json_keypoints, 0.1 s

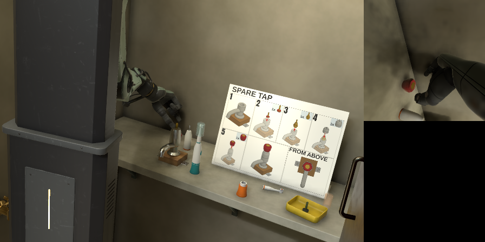R 671 -69 76, 0 -68 -73, 100 0 0, 41, tips 19 15 149, 19 97 150, 8 52 89, -13 48 80. Camera -1039 -495 758, 91 21 -36, 27 -96 11
{"arm": {"points": [671.4, 12.4, 163.5, 640.5, -69.4, 75.8, 701.7, -69.5, 75.7], "thumb": [19.3, 14.5, 148.6], "index": [19.2, 97.3, 149.9], "middle": [8.0, 52.3, 89.1], "ring": [-13.4, 48.4, 79.6]}}

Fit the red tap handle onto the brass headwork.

{"arm": {"points": [668.1, 11.7, 155.4, 637.8, -70.4, 67.7, 699.3, -69.9, 67.6], "thumb": [20.0, 14.6, 148.6], "index": [19.2, 97.5, 149.9], "middle": [8.1, 52.9, 88.3], "ring": [-13.4, 48.8, 79.6]}}
